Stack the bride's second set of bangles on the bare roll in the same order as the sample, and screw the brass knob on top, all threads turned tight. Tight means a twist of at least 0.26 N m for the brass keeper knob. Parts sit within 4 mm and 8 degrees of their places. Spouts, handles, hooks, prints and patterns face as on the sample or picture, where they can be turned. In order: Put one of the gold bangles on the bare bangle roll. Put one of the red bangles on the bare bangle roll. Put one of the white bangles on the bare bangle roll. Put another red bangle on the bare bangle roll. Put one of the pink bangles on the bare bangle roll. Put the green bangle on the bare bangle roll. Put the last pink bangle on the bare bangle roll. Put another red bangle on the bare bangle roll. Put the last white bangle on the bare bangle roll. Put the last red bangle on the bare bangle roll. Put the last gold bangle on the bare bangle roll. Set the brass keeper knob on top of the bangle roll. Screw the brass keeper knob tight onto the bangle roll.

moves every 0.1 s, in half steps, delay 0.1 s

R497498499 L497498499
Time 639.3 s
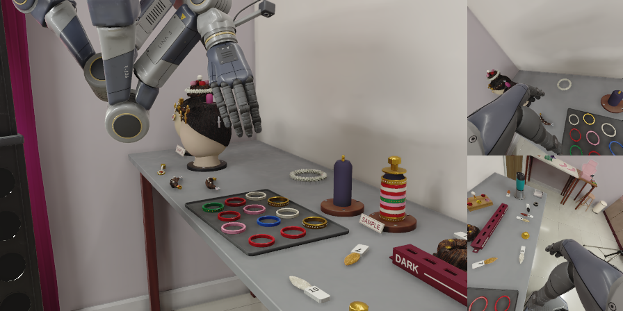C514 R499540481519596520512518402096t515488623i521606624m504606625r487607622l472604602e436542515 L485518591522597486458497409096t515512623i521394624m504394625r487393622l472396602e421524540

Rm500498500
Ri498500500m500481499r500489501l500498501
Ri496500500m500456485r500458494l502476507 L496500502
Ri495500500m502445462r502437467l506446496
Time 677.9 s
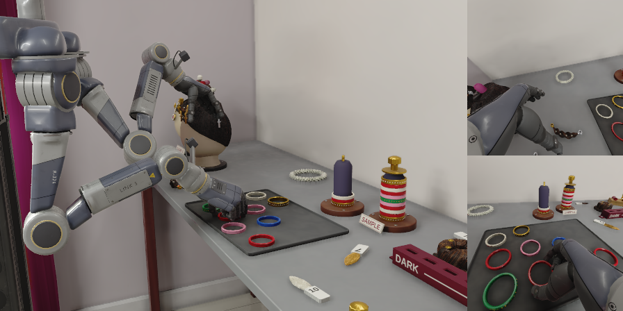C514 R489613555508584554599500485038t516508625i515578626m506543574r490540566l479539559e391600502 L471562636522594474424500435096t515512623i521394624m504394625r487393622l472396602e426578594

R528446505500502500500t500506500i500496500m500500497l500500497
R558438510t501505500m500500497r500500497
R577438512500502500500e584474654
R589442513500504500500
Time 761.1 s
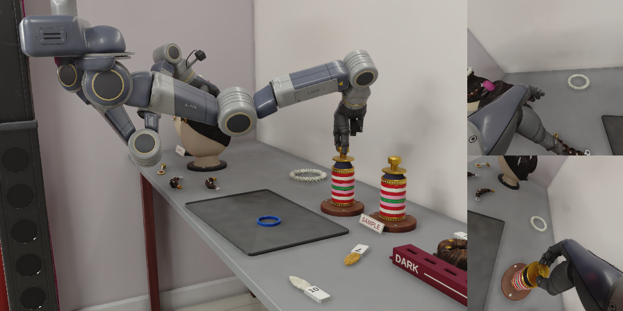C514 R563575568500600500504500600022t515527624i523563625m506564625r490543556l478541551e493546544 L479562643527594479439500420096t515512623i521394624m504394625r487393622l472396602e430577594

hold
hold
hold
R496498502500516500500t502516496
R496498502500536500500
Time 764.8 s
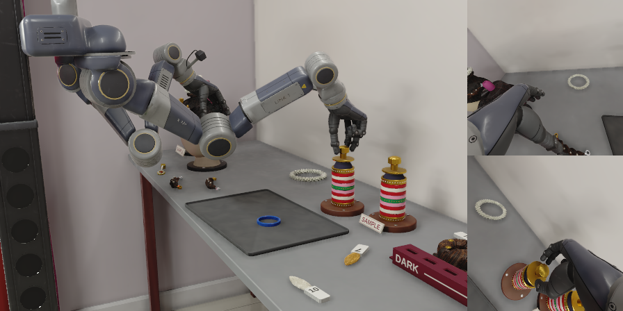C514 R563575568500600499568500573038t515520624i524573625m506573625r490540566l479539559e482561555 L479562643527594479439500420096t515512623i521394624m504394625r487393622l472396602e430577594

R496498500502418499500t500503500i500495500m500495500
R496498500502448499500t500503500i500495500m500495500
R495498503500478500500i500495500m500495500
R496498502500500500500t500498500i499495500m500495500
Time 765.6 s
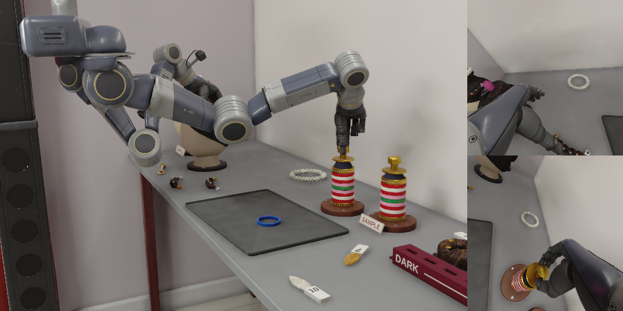C514 R563575568500600501526499597025t515522624i524562626m506563626r490540566l479539559e490552548 L479562643527594479439500420096t515512623i521394624m504394625r487393622l472396602e430577594

R499500498498600501500t501515497i499495498m499493498e447554549
R499498498500602500500t501515497i499493498m499492497r500500497l501500497
R497498499500602500500t501514497r500500497
R497500499500602500500m500491497l501500498
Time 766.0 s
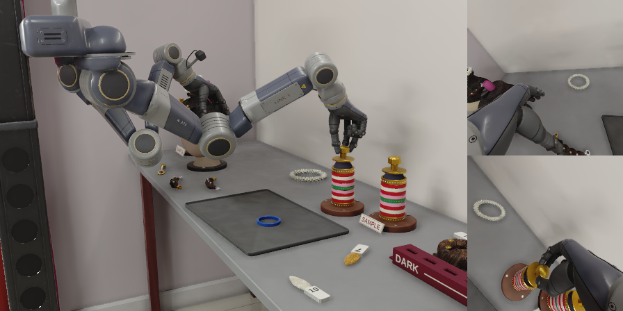C514 R563575568500600500582500558022t515526624i524562625m506564625r490540563l479539557e479564558 L479562643527594479439500420096t515512623i521394624m504394625r487393622l472396602e430577594

R497500499500602500500t501511497m500492497r500500497l500500498
R497498499498602501500t501513497m500491497l500500498
R497498499498604501500r500501497l500500498
R495500498500604500500l500501498
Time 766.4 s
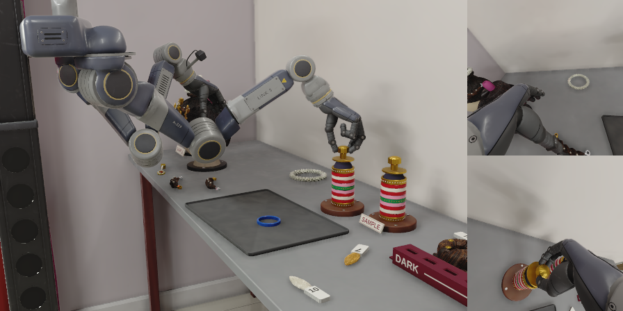C514 R564575568500600501599500485022t515526624i524562625m506564625r490540560l479540554e473566564 L479562643527594479439500420096t515512623i521394624m504394625r487393622l472396602e430577594

R495500498500602500500r500501498l500501498
R495500498499600503500
R495500498499582503500r500501498l500501499
R496498500498556501500
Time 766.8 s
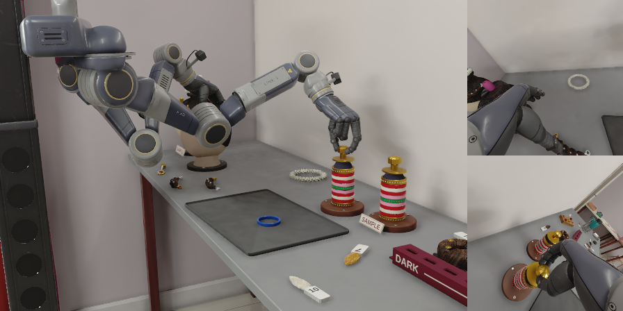C514 R564575567501600500561500421021t515526624i524562625m506564625r490541557l479541552e477555568 L479562643527594479439500420096t515512623i521394624m504394625r487393622l472396602e430577594

R494498501501528502500
R493498499501510502500t501511498r499501499l500501499
Rt501512497
Rt501513497m500491496
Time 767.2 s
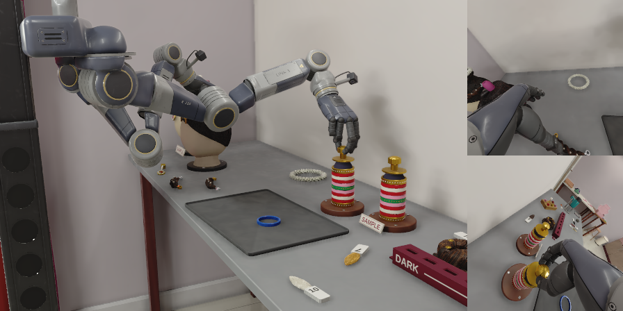C514 R564575567501600500538499408022t515526624i525562625m506564625r490542556l478542551e481547568 L479562643527594479439500420096t515512623i521394624m504394625r487393622l472396602e430577594

Rt501511497i498494498m500492497
R495498503500496500500t500505499i499497499m500497499
R493498504500492500500t500499500i500501500m499500500
R493498504501490502500t500498500i500502500m500502500
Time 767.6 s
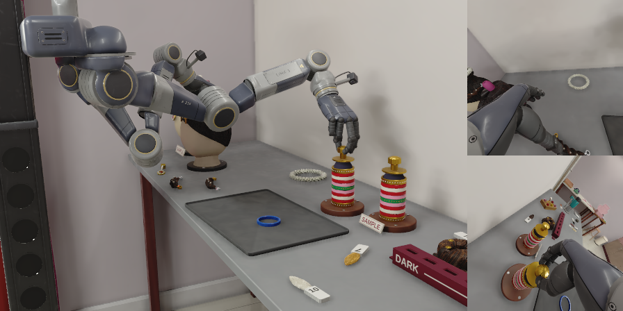C514 R564575567501600499539499408022t516526624i524562625m507564626r490543556l478542551e481547568 L479562643527594479439500420096t515512623i521394624m504394625r487393622l472396602e430577594

R495500503501488502500t499496500i500502500m500503500
R496500502501480502500t500495500i500503500m500503500
R496500502500468500500t500494500i500509499m500508499r500498503l500500502
R497500499500442500500t500497500i499510499r500498506l501498505e469550506
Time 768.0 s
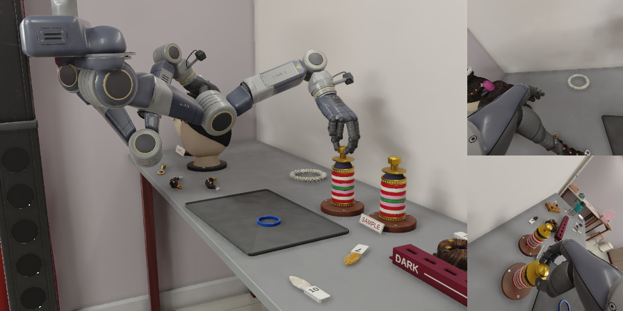C514 R563575568500600500548500412030t515522624i525567626m506568626r490543556l478542551e479550568 L479562643527594479439500420096t515512623i521394624m504394625r487393622l472396602e430577594

R497500499500416500500i499506500r500499505l501497506
R496498497500402500500i499501500m500501500r500500503l500499503
R497496499500398500500r500500502l500500502
R499498498500398500500i500499500r500500502l500500502
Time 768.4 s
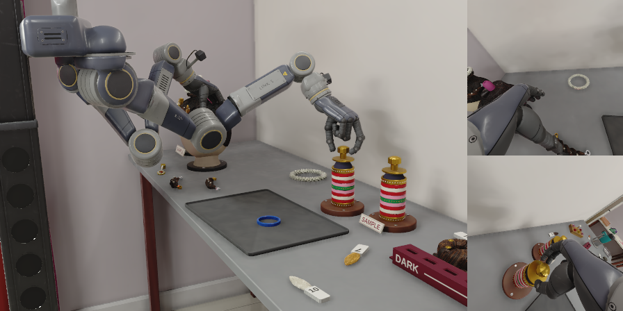C514 R563575568500600500587500452040t515519624i524575625m506574625r490541561l478540556e472562568 L479562643527594479439500420096t515512623i521394624m504394625r487393622l472396602e430577594

R499500498500398500500r500500502
R499498498500398500500r500500502
R497498499502398499500r500500502l501500501
R497498499502398499500r500500502l501500501
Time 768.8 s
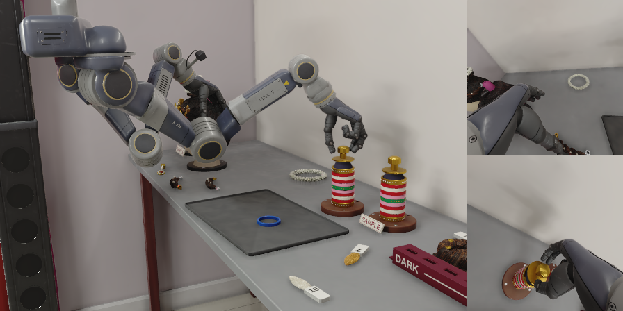C514 R563575568500600500597500525040t515519624i524574625m506574625r490541564l478540558e475566562 L479562643527594479439500420096t515512623i521394624m504394625r487393622l472396602e430577594

R497500499500398500500t500502500i500498500m500498500l501499501
R497498499500398500500t500505500i500496500m500495500
R497498499501400502500i500496500e557430450
R496498500501420502500t500504500i500496500m500495500
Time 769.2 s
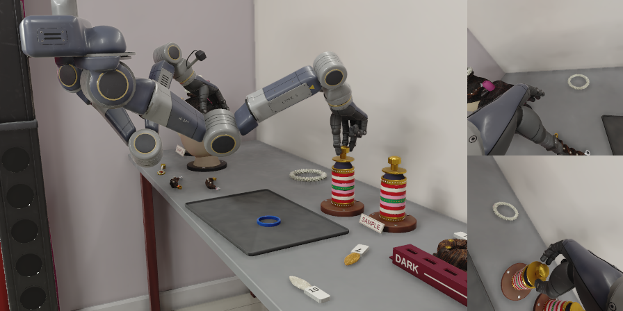C514 R563575568500600500553500585036t515521624i524572625m506572625r490541566l479539559e485559552 L479562643527594479439500420096t515512623i521394624m504394625r487393622l472396602e430577594

R495496503502446499500t500504500i500496500m500495500
Ri500496500
R496498502500500500500t499499500i500496500m500495500
R496498502500520500500i500496500m500495500
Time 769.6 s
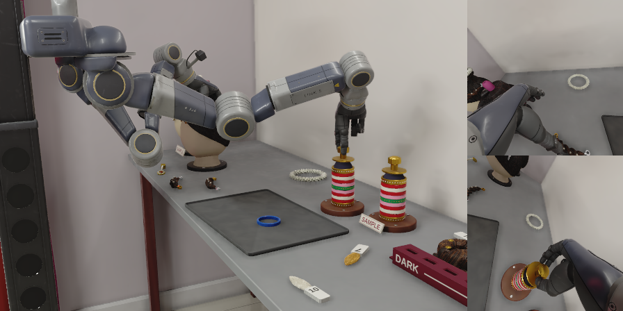C514 R563575568500600501513499599026t516525624i524567625m506566625r490541566l479539559e492549546 L479562643527594479439500420096t515512623i521394624m504394625r487393622l472396602e430577594

R498498501500534500500i500496500m499500500
R498500501498558501500i500496500m500501500
R498500501498584501500i500496500
R497498499500600500500t501506499i499499499m500496499e445554550
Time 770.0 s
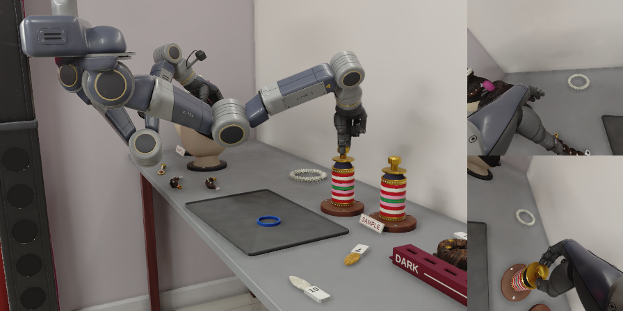C514 R563575568500600500538500592026t515523624i524563625m506565625r490541566l479539559e488555550 L479562643527594479439500420096t515512623i521394624m504394625r487393622l472396602e430577594

R499498498500602500500t501512498i499497499m500493498r500500498l500501498
R499498498500602500500t502517496i499494498m500491497r500500497l501500497
R499498498497602499500t501513497m500492497l501500497
R497498499498602501500t501509498i499495499m499494498r500500497l501500497
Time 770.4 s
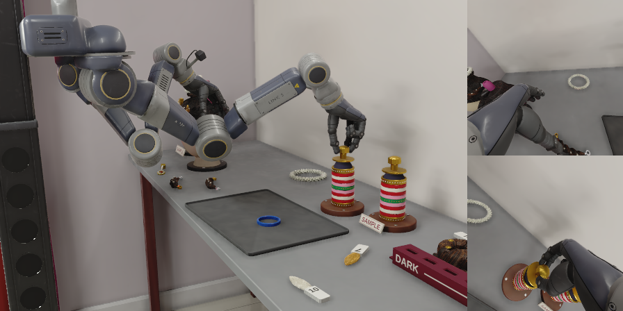C514 R563575568500600501591500541022t515526624i524562625m507564625r490541564l479539558e477565560 L479562643527594479439500420096t515512623i521394624m504394625r487393622l472396602e430577594

R497498499500604500500r500500497
R496500497500604500500t501510498i499494498m499492497l500500498
R496500497500602500500t501512497r500501497l500500498
R495500498498602501500t501514496i499493497m500491496l500500498
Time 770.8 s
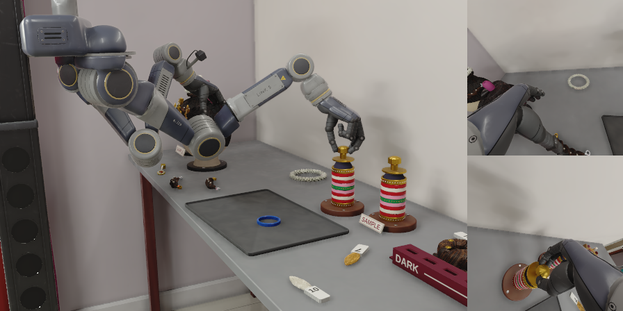C514 R564575568500600501594500466022t515526624i524562625m506564626r490540560l479539555e472564566 L479562643527594479439500420096t515512623i521394624m504394625r487393622l472396602e430577594

R495498498498602501500r500501497l500501498
R495498498500582500500t501513497
R495498498500554500500t501511497i498494498m500492497
R494498501501526502500t500505499i499498499m500497499r500500501
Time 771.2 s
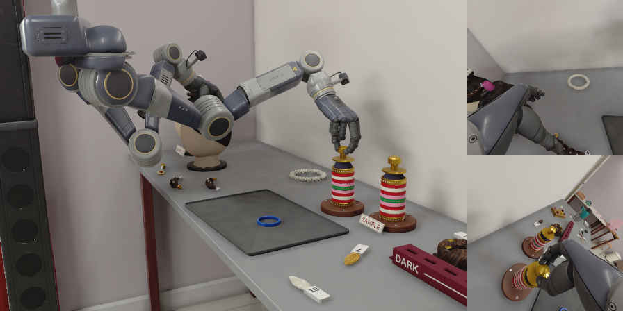C514 R564575567501600500550499413021t515527624i524562625m506564625r490541557l479540552e478551568 L479562643527594479439500420096t515512623i521394624m504394625r487393622l472396602e430577594

R494498501501504502500t500499500i500501500m500501500l500499501
R494498501501492502500t500498500i501502500m500502500
R494498501500488500500t500497500i500502500m500503500
R496498500500480500500t500496500i500503500m500503500
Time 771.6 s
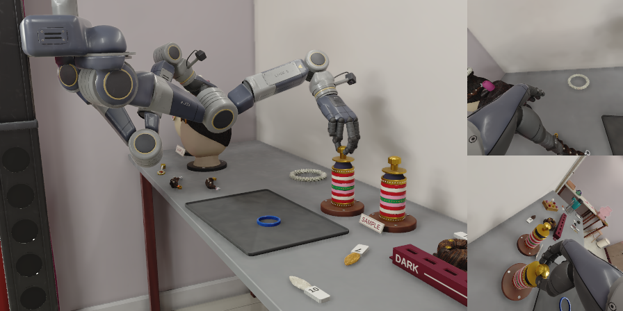C514 R563575568500600500542500409025t515526624i524565625m506566626r490541558l478539553e480548568 L479562643527594479439500420096t515512623i521394624m504394625r487393622l472396602e430577594

R497500499500468500500t500495500i499508500m500507500r500500502l501500502
R498500501501442502500i499509500r500499504l500500503e471546505
R498500501501416502500i499505500r500499504l500500503
R497498499500402500500i500501500r500499504
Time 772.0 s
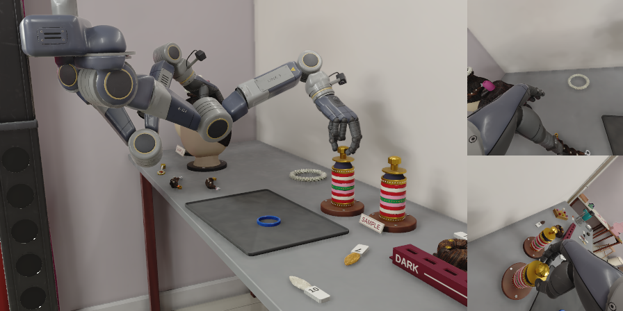C514 R563575568500600500565500424037t515521624i524573625m506573626r490541560l479539555e476555569 L479562643527594479439500420096t515512623i521394624m504394625r487393622l472396602e430577594

R496498497499398498500r500500504l501500502
R496498497499398498500r500500502
R499498498500400500500r500500502l500500502
R499498498500398500500l500500502
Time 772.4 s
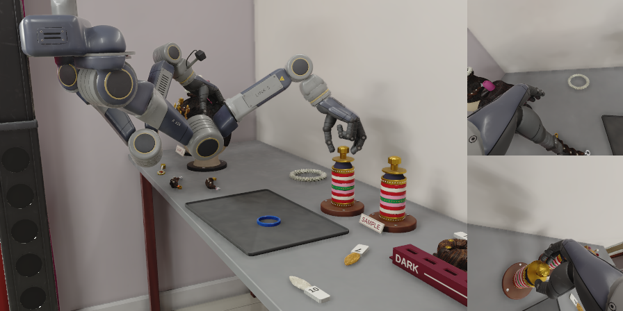C514 R563575568500600500599500488039t515520624i524574625m506574626r490540565l479539557e472566565 L479562643527594479439500420096t515512623i521394624m504394625r487393622l472396602e430577594

R497498499500398500500
R497498499500398500500
R498500501501398502500t500502500i500498500m500497499
R498498501501398502500t500504500i500495500m500494499e557442455
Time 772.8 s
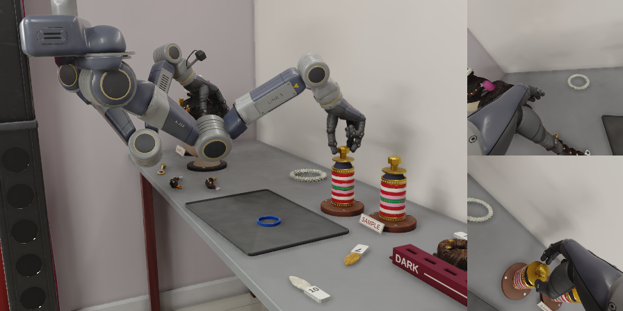C514 R563575568500600499581500559039t515520624i524574625m506574626r490540566l479539559e479563558 L479562643527594479439500420096t515512623i521394624m504394625r487393622l472396602e430577594

R497498499503400501500m500495500
R496498500502418499500t500503500i500495500m500496500
R496498500500446500500t500503500i500495500m500496500
Ri500495500m500495500
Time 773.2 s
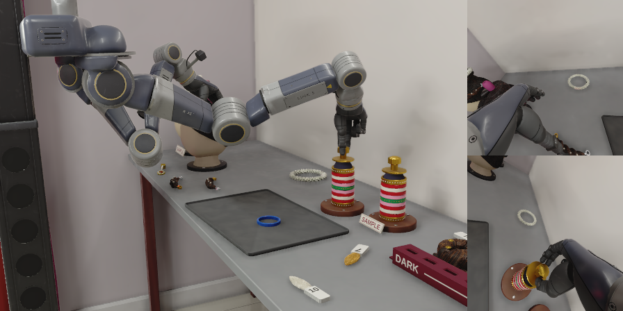C514 R563575568500600500523500597030t515524624i524569625m506569625r490540566l479539559e490551548 L479562643527594479439500420096t515512623i521394624m504394625r487393622l472396602e430577594

R496498502500500500500t500498500i500495500m500495500
R496498502500508500500i500495500m500495500
Ri500495500m500501500
Rt500501500i500499500m500499500
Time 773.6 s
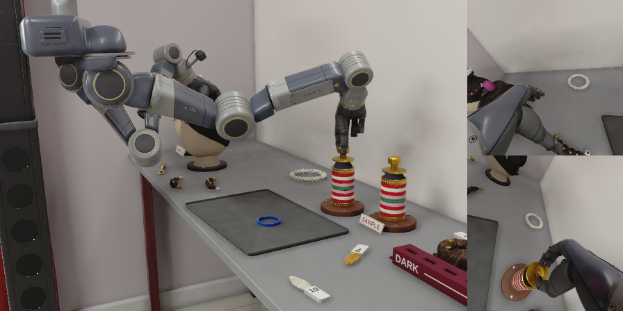C514 R563575568500600500515500599025t515523624i524563625m506563625r490540566l479539559e492549546 L479562643527594479439500420096t515512623i521394624m504394625r487393622l472396602e430577594

Rt500508499i499497499m500496499r500500499
Rt501512498i499495498m500494498r500500497l501500497
Rt500509498i499496498
Rt501509498i499495498r500500497
R499498498r500500497l500500498
Rt500510498m499494497r500500497l500500498
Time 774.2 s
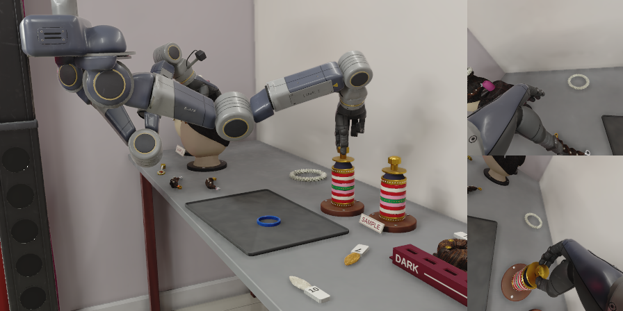C514 R563575568499600500516500599022t515525624i524562625m507563625r490540563l479539556e492549547 L479562643527594479439500420096t515512623i521394624m504394625r487393622l472396602e430577594

R499498498r500500497l500501498
Rt500512497i499493498m499493497r500500497l501501498
Rt501514497l500501498
R499498498499506498500r500501498l500501498
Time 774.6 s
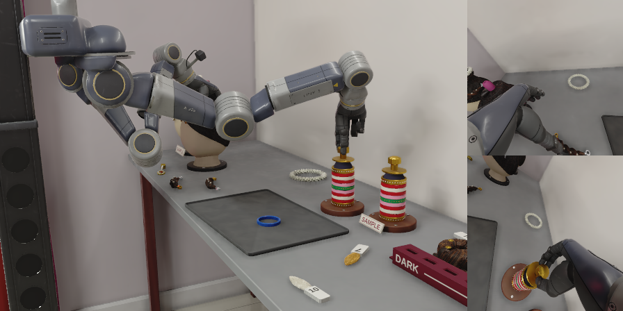C514 R563575568499600500516500599022t515525624i524562625m506563625r491540559l479540553e492549546 L479562643527594479439500420096t515512623i521394624m504394625r487393622l472396602e430577594

R499498498501520497500
R499498498500542500500t500513497i498492498m500492497r499501499l500501499
R500500500500572500500
R500500500500594500500r500501499l500501499e448556551
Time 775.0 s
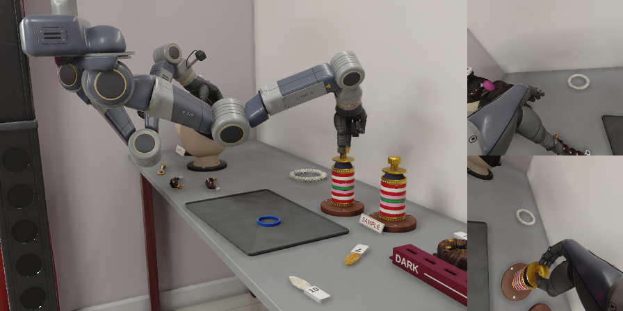C514 R563575568499600500538500593021t515526624i524562625m506563625r490541557l479541552e489553549 L479562643527594479439500420096t515512623i521394624m504394625r487393622l472396602e430577594

R499500498500602500500
R499500498500604500500
R498500496497604499500r499501499
R498500496498602501500
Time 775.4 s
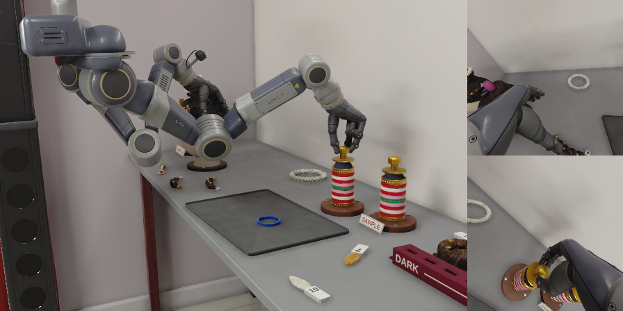C514 R564575568500600501591500541021t515526624i524562625m506563625r490542557l478542551e478564559 L479562643527594479439500420096t515512623i521394624m504394625r487393622l472396602e430577594

R498500496500602500500
R498500496500602500500
R496500497500604500500
R496500497498604501500
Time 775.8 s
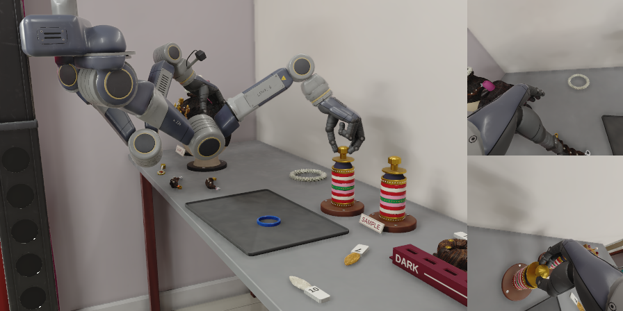C514 R564575568500600501594500467021t515526624i524562625m506563625r490542556l478542551e472565565 L479562643527594479439500420096t515512623i521394624m504394625r487393622l472396602e430577594

R496500497498602501500
R496500497500592500500
R496500497499568498500
R496498500500540500500t501508498i499496498m500495498
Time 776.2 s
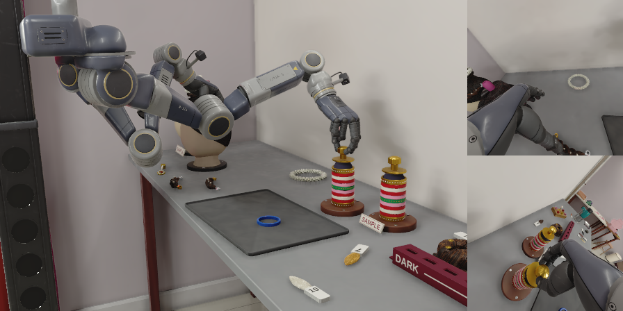C514 R564575567500600500550500413021t515526624i524562625m506563625r490542556l478542551e478552568 L479562643527594479439500420096t515512623i521394624m504394625r487393622l472396602e430577594

R496498500500514500500t500501500i500499500m500499500
R495498503500498500500t500499500i500501500m500501500
R495498503500490500500t500498500i500503500m500503500
R496500502500484500500t500497500i500503500m500503500
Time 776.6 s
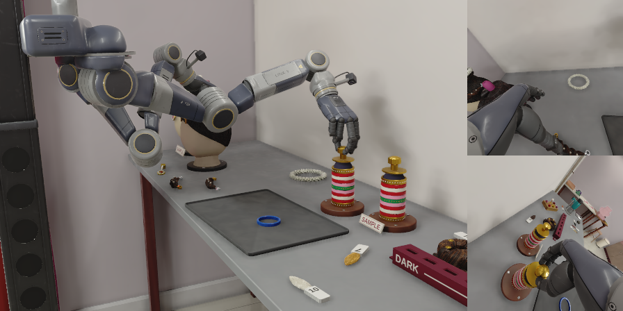C514 R564575567500600499542499409025t515525624i524564626m506565626r490542556l478542551e480547568 L479562643527594479439500420096t515512623i521394624m504394625r487393622l472396602e430577594

R497500499500476500500t500494500i500508500m500508500r500499501l500499501
R497498499502458499500t500496500i500511500m500508500r501497503l500500503e477538508
R498498501502428499500t500498500i500508500r500499506l500499504
R497498499500406500500i500502500r500499505l501498506
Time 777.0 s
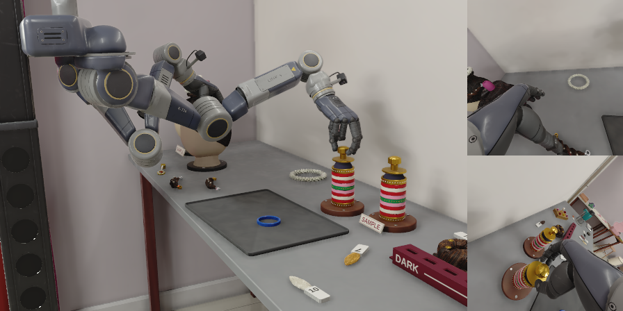C514 R563575568500600500564500423038t515520624i524574626m506573626r490540558l478542553e477554569 L479562643527594479439500420096t515512623i521394624m504394625r487393622l472396602e430577594

R496498497500400500500
R496498497500398500500r500500502l500500502
R499498498499398498500r500500502l500500502
R499500498499398498500r500500502
